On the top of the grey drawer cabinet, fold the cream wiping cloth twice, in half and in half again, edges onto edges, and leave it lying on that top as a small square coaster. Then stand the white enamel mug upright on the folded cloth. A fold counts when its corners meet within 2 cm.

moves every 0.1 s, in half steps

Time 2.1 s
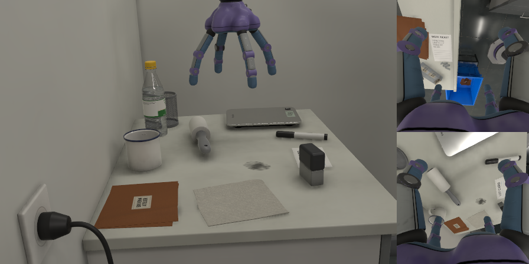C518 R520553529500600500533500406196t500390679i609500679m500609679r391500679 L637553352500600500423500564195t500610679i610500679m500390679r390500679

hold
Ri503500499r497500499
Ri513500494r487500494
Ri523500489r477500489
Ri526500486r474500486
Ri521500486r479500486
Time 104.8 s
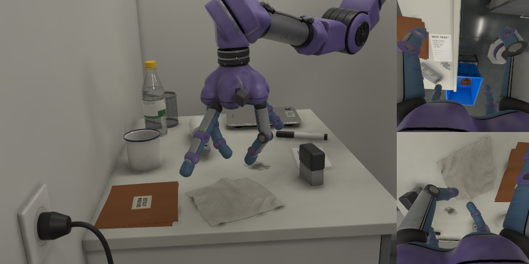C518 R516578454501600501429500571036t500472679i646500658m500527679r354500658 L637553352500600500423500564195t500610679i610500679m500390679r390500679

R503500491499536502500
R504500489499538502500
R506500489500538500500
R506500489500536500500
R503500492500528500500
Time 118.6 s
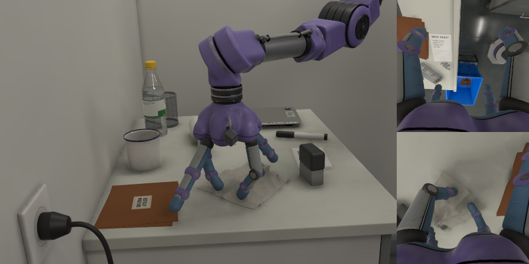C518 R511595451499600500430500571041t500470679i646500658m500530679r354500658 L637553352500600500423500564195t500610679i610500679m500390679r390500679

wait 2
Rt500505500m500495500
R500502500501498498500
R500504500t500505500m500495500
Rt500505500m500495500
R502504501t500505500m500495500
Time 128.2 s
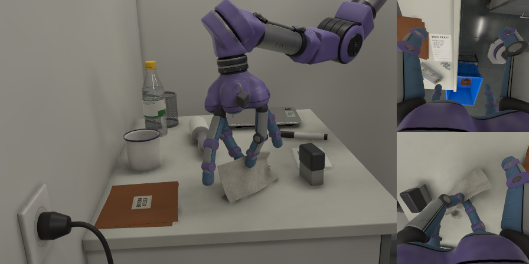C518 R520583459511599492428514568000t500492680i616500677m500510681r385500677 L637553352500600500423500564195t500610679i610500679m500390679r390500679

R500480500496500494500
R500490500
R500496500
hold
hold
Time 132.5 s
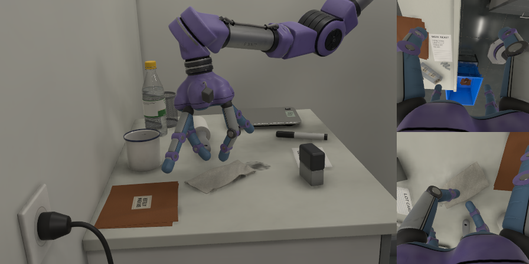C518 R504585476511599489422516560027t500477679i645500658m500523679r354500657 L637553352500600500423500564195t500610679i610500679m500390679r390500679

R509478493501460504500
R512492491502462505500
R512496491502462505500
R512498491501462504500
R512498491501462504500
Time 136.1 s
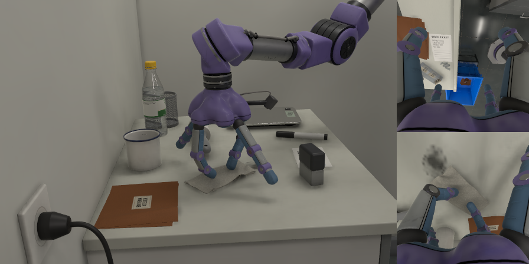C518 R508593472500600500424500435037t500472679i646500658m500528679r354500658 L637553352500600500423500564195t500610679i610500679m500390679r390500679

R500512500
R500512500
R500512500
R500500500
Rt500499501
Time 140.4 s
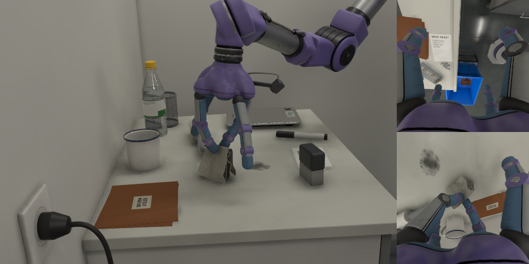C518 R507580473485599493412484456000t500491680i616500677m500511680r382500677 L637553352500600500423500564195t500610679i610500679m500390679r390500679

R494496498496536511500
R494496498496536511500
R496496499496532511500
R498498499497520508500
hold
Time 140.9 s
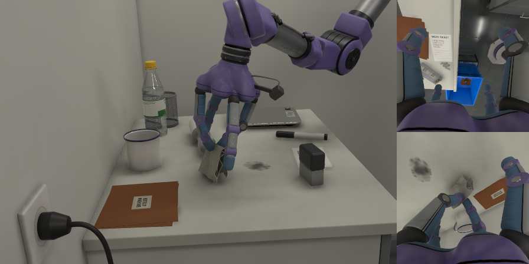C518 R505579472474597496405474484000t500491680i615500677m500511680r384500677 L637553352500600500423500564195t500610679i610500679m500390679r390500679

hold
hold
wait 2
R513502500498500512500
R529506502496500524500
R542510506495500526500
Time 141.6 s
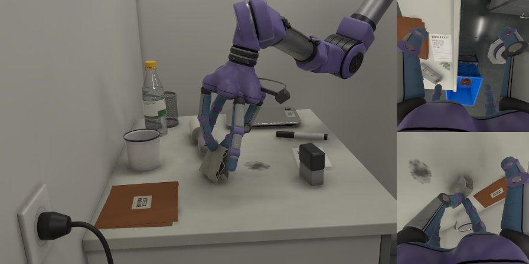C518 R508580472467594494407466484000t500491680i615500677m500511680r384500677 L637553352500600500423500564195t500610679i610500679m500390679r390500679

R543512509495500520500
R545516510
R546516508
R546516508
R544516507
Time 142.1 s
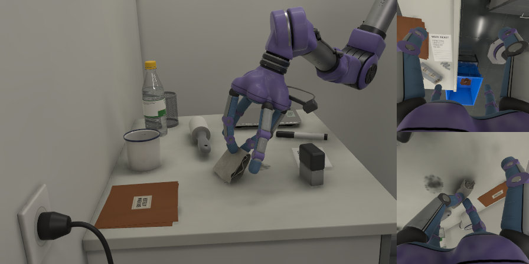C518 R518583474459591492411458485000t500491680i615500677m500511680r384500677 L637553352500600500423500564195t500610679i610500679m500390679r390500679

R528510506
R510504501
hold
hold
R518508504502500501500
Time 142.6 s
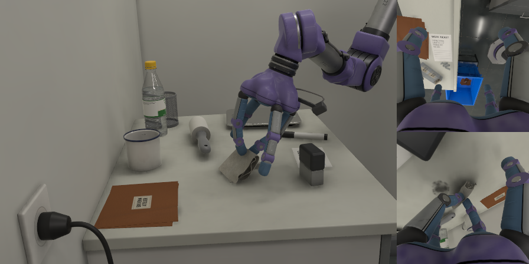C518 R523584475459591492410458485000t500491680i615500677m500511680r384500677 L637553352500600500423500564195t500610679i610500679m500390679r390500679

R533516508
R542522508501500496500
R538524507502500488500
R534526506505500479500
R528522504506500472500
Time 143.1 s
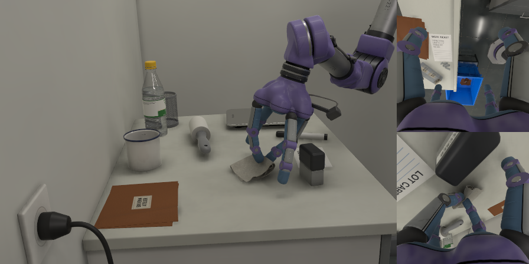C518 R533590477468595495407468483000t500491680i615500677m500511680r384500677 L637553352500600500423500564195t500610679i610500679m500390679r390500679

R514514503503500480500
hold
R500500500501500498500
hold
hold
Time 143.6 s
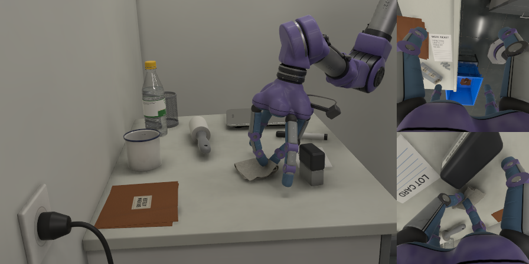C518 R535592477474596496405474483000t500491680i615500677m500511680r384500677 L637553352500600500423500564195t500610679i610500679m500390679r390500679

R500498500t500510493i503500499m500484490r497500499
Rt500501496i514500493m500495494r487500494
R500496500t500491498i523500486m500507498r478500487
R500492500t500488500i522500486m500511500r479500486
R500484500t500488501i516500489m500513502r484500489
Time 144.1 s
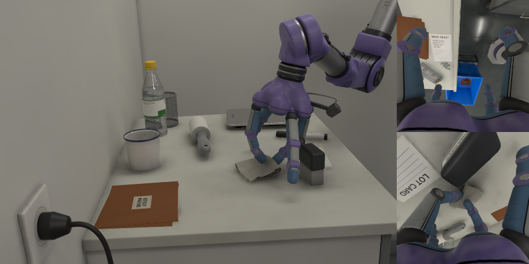C518 R535590477474597496405474483017t500481678i639500664m500517678r362500664 L637553352500600500423500564195t500610679i610500679m500390679r390500679

R498472499t500495501i510500492m500507502r490500492
R496450501r494500495
R492434499501502496500
R471436492501506490500i504500496
R448448484502510482500
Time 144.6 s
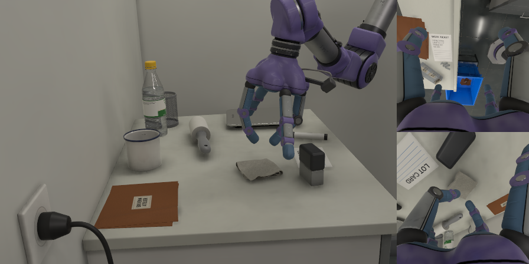C518 R531577476478598497404478486025t500478679i642500661m500522679r354500658 L637553352500600500423500564195t500610679i610500679m500390679r390500679

R430462482504512478500
R424472480502512475500i503500497
R423476479502512475500i503500497
R428478481502512477500
R453484488501508485500i503500497
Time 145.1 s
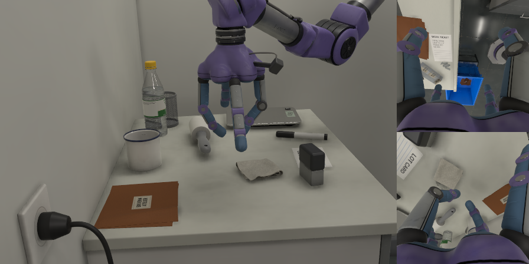C518 R513570472500600501400500496025t500478679i642500662m500522679r354500658 L637553352500600500423500564195t500610679i610500679m500390679r390500679

hold
Ri503500497
Ri503500497
Ri503500497
R498504499502504505500i503500497
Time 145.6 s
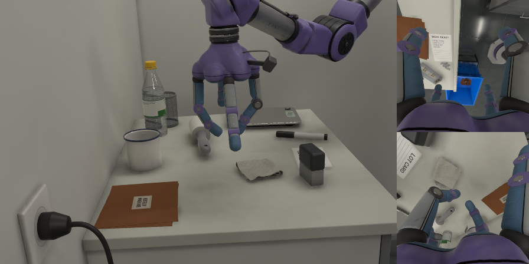C518 R512570471500600500400500497025t500478679i639500664m500522679r354500658 L637553352500600500423500564195t500610679i610500679m500390679r390500679

R495510502510514514500i503500497
R494514504515520522500i503500497
R494516504516522527500i504500496
R494518506518522527500
R494518506518522527500i506500495
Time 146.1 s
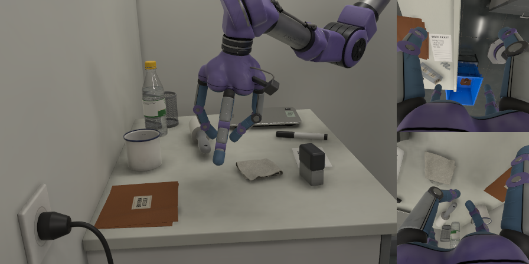C518 R510574473482597515403480513025t500478679i637500666m500522679r354500658 L637553352500600500423500564195t500610679i610500679m500390679r390500679

R492516504518522527500
R492516506516522527500
R492518506516522527500i505500496
R494518506519520526500i505500496
R494518504519520526500i505500496
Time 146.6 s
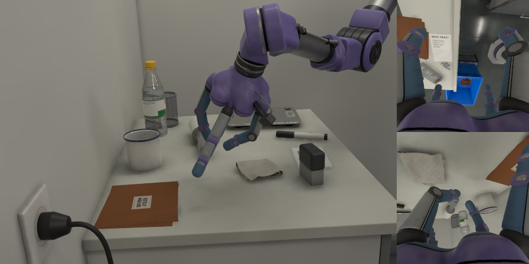C518 R507577475467588533413458526025t500478679i642500662m500522679r354500658 L637553352500600500423500564195t500610679i610500679m500390679r390500679

R492516504518522527500i504500496
R492518506518522527500i503500497
R492518506518522527500
R490518505516520527500
R490518503516520527500
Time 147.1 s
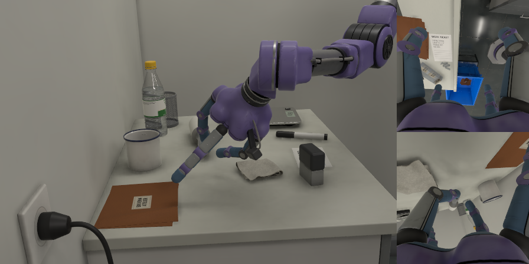C518 R504582477456571555434433533025t500478679i646500658m500522679r354500658 L637553352500600500423500564195t500610679i610500679m500390679r390500679

R493514502514516522500
R497508501509508512500
hold
hold
hold
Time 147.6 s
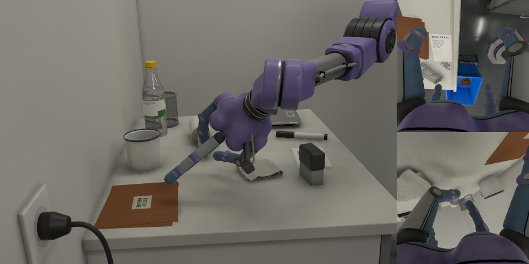C518 R503583478454564562441426533025t500478679i646500658m500522679r354500658 L637553352500600500423500564195t500610679i610500679m500390679r390500679

R494484506485506499500
R489468513473512497500
R485460518468514495500
R488460517468514495500
R488460517468514495500
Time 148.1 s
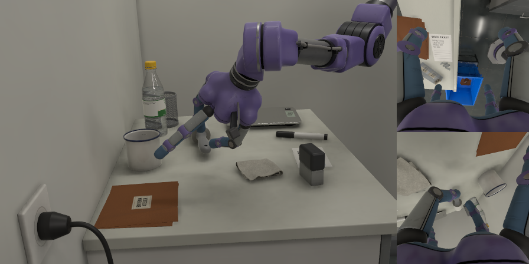C518 R501575481461578549444438555025t500478679i646500658m500522679r354500658 L637553352500600500423500564195t500610679i610500679m500390679r390500679

R488462517468512495500
R486462516468512495500
R486462516468514493500
R487462519468514493500
R488464517470514494500
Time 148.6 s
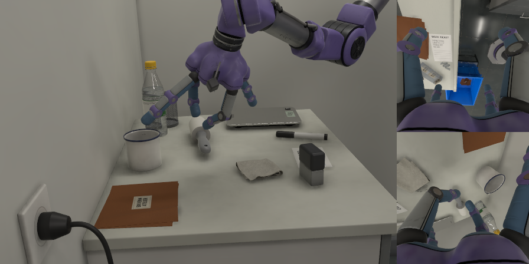C518 R498566484469591528449459576025t500478679i646500658m500522679r354500658 L637553352500600500423500564195t500610679i610500679m500390679r390500679

R492478512480508495500
R497490503
R500500500
hold
hold
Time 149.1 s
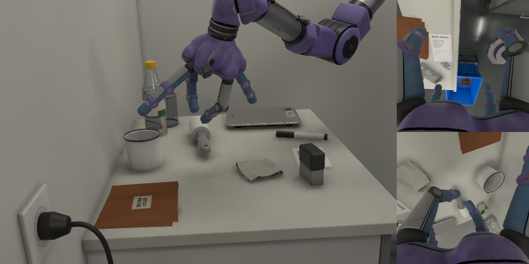C518 R498564485471593523450465579025t500478679i646500658m500522679r354500658 L637553352500600500423500564195t500610679i610500679m500390679r390500679

hold
hold
Rt500487504i495500504m500513504r505500504
Rt500459509i484500512m500541508r516500512
Rt500442506i472500518m500568504r528500518
Rt500437498i470500516m500571496r530500516
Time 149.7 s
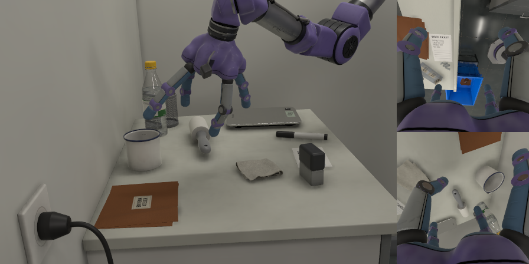C518 R498564485471593523450465579101t500439688i631500669m500560688r369500669 L637553352500600500423500564195t500610679i610500679m500390679r390500679

Rt500451491i479500510m500550491r521500510
hold
hold
hold
R492500506496502501500t500502500i497500500m500498500r503500500
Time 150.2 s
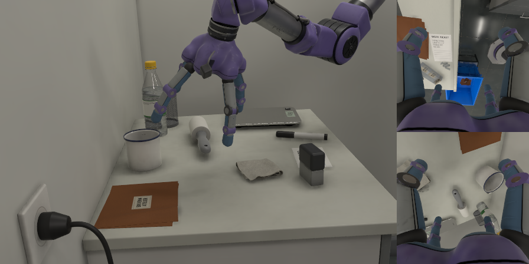C518 R498564485471593523450465579196t500390679i610500679m500609679r390500679 L637553352500600500423500564195t500610679i610500679m500390679r390500679

R481500512492504499500t500515500i487500500m500488500r513500500
R475502517490506499500t500513500m500488500
R478502515488504498500t500509500i488500500m500489500r512500500
R478502515487504500500t500504500i488500500m500489500r512500500
R478502515489504500500t500504500i488500500m500489500r512500500
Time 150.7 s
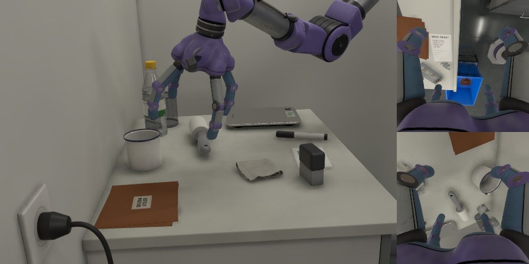C518 R492564489473595515454473584166t500406679i590500679m500591679r410500679 L637553352500600500423500564195t500610679i610500679m500390679r390500679

R478502515490504499500t500505500i488500500m500489500r512500500
R478504515490504499500t500507500i488500500m500489500r512500500
R477504517488504498500t500508500i488500500m500489500r512500500
R478506515488504498500t500509500i488500500m500488500r512500500
R478504515490504499500t500509500i488500500m500488500r512500500
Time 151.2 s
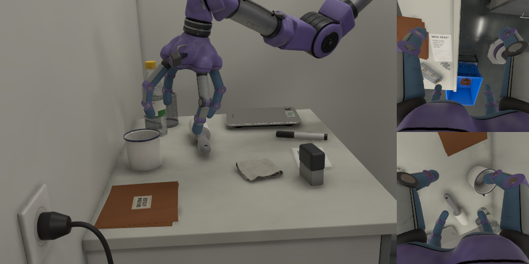C518 R486566492475597507456482588137t500418679i572500679m500574679r428500679 L637553352500600500423500564195t500610679i610500679m500390679r390500679

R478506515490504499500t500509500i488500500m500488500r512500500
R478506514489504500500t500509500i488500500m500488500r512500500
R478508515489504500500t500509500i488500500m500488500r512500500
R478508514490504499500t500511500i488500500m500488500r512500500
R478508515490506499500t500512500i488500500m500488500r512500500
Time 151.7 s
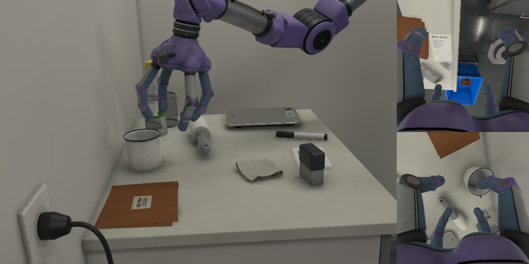C518 R481567495476597500459490591107t500431679i556500679m500557679r444500679 L637553352500600500423500564195t500610679i610500679m500390679r390500679

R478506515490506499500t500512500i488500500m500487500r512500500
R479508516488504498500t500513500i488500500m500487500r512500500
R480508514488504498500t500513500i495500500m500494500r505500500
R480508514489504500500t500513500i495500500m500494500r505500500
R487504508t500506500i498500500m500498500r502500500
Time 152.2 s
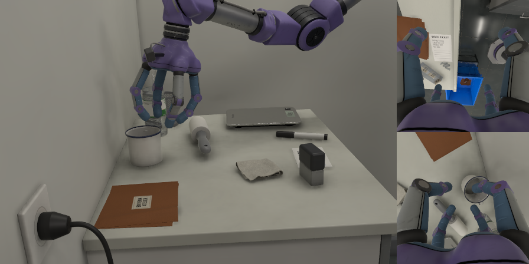C518 R475569499477597492464499593069t500454679i542500679m500542679r458500679 L637553352500600500423500564195t500610679i610500679m500390679r390500679

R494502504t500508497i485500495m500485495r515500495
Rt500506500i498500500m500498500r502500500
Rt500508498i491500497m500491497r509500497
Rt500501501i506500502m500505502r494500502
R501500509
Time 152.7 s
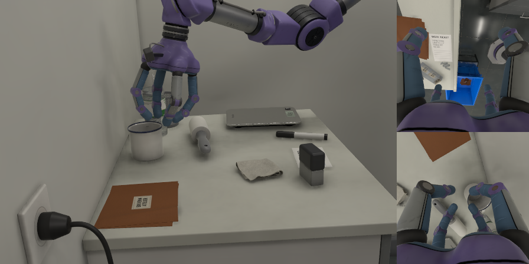C518 R475569499477597491464500593052t500462678i534500677m500534677r466500677 L637553352500600500423500564195t500610679i610500679m500390679r390500679

R501500528500504500500
R498502542501506498500
R497502545501506498500
R497512539498506499500
R495524532
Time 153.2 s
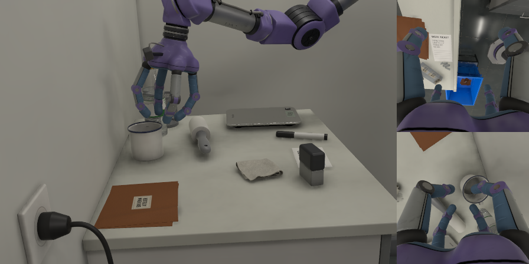C518 R474571509477597492468500595059t500460679i540500679m500539679r460500679 L637553352500600500423500564195t500610679i610500679m500390679r390500679

R493536521500502500500
R492542506
R492546497
R493550495
R495552496499500497500m497506503
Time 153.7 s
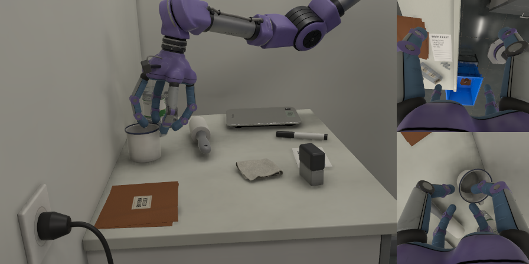C518 R472577511475597493469499595052t500460679i540500679m505531673r460500679 L637553352500600500423500564195t500610679i610500679m500390679r390500679

R499546496m495511507
Rm494516511
Rm494520513
Rm493523514
R504542495t500505500i496500500m491516512r504500500
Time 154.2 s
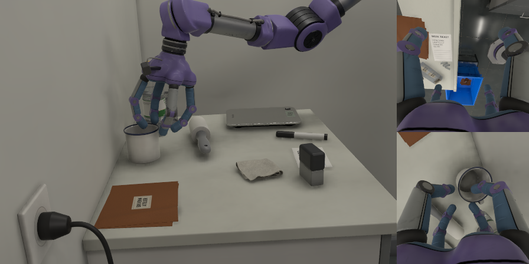C518 R471578511474596494469498595049t500460679i540500679m507528671r460500679 L637553352500600500423500564195t500610679i610500679m500390679r390500679

R504558495495500490500m493511509
R507574492494498487500t500505500i495500500m493509508r505500500
R510574491492498487500t500505500i495500500r505500500
Rt500505500i495500500r504500500
Rt500505500i495500500r505500500
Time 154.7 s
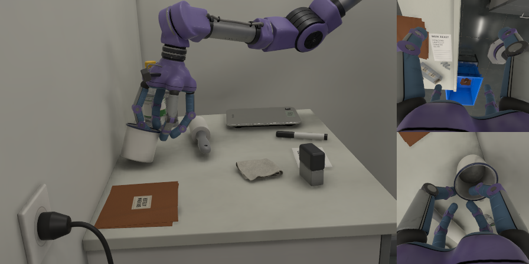C518 R472585510478597492469501595037t500469679i532500679m504526673r467500679 L637553352500600500423500564195t500610679i610500679m500390679r390500679

R503544497499498491500t500505500i495500500m491525515r505500500
Rt500505500i495500500r505500500
R500494500t500505500i495500500r505500500
Rt500505500i495500500r505500500 L498500499
Rt500505500i495500500r505500500 L500500500
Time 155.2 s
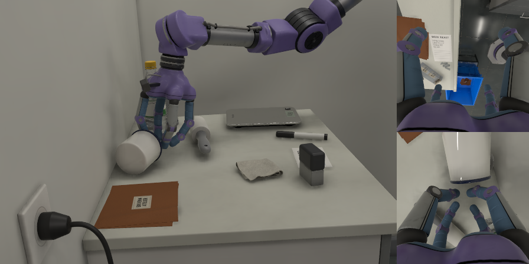C518 R472588510480598491469502595044t500477679i525500679m500541679r475500679 L637553352500600500423500564195t500610679i610500679m500390679r390500679

Rt500505500i495500500r505500500
R500500500t500505500i495500500r505500500
Rt500505500i495500500r505500500
Rt500505500i494500500r506500500
Rt500505500i494500500r506500500
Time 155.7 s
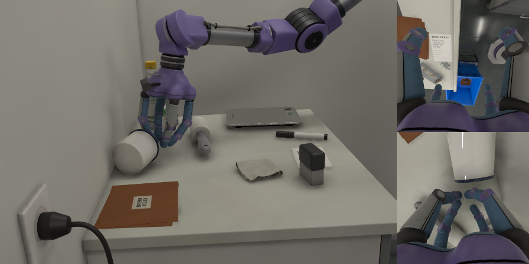C518 R472588510480598491469502595037t500485679i517500679m500541679r482500679 L637553352500600500423500564195t500610679i610500679m500390679r390500679

Rt500505500i494500500r506500500
Rt500505499i494500499r506500499
Rt500505499i494500499r506500499
Rt500505499i494500499r506500499
Rt500505500i494499499r506500499
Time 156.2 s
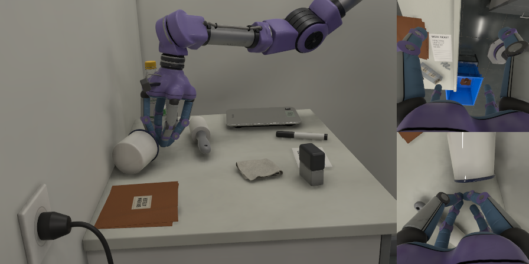C518 R472588510480598491469502595032t500490680i512501680m500541679r488501680 L637553352500600500423500564195t500610679i610500679m500390679r390500679

Rt500502499i496499498m500499500r503499498
Rt500505497i492499496m500494499r508499496
Rt500504498i494499498m500496500r506499498
Rt500504499m500496500
Rm500497501
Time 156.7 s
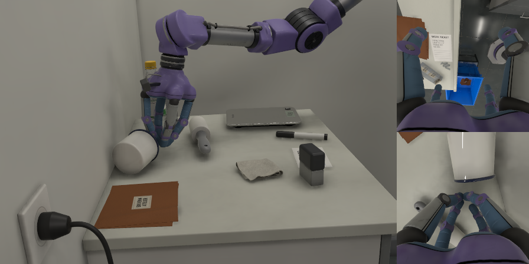C518 R472588510480598491469502595026t500491680i511502681m500536678r489502681 L637553352500600500423500564195t500610679i610500679m500390679r390500679

R499496502496502501500t500490499i510498498m500484500r490498498
R499486502483504507500t500477498i526499500m500497500r473499501
R501476504473508512500t500466499i530499500m500512499r471499500
R501474503466508511500i528499500m500519500r473500500
R498480499464508511500t500484500
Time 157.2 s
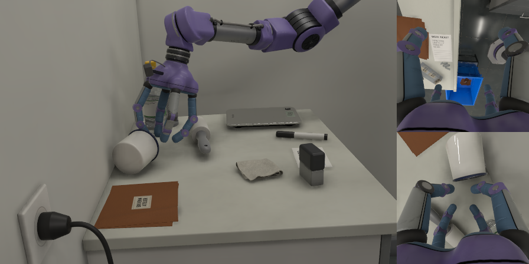C518 R472583510472592474473518595067t500457679i542500680m500543679r459500680 L637553351500600500423500564195t500610679i610500679m500390679r390500679

R495486496464508513500
R495490496464508513500i503500499
R493492495462508512500
R493494495462508512500
R493494495464508513500
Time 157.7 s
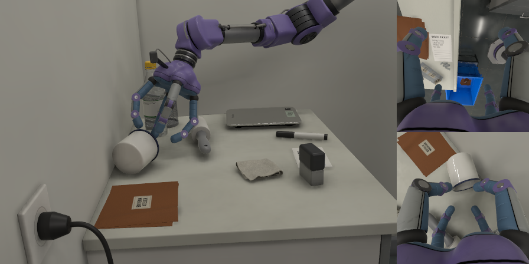C518 R470580507460577450477544587075t500453679i547500679m500547679r453500679 L637553352500600500423500564195t500610679i610500679m500390679r390500679

R491496495464508513500
R492496493464508513500
R492498493464508513500
R492498493464508513500
R491498497468508512500
